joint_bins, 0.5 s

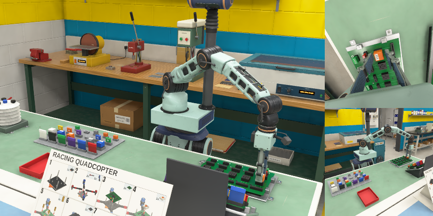R joints -53 55 12 61 -11 66 -26, 356 551 65, 0 -1 -100, 100 1 0, 42. Torso joints 372. Base. Camera 1628 828 744, -83 -47 -32, -50 87 2

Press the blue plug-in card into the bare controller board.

139 102 130 155 130 127 122 77 128 128 128 128
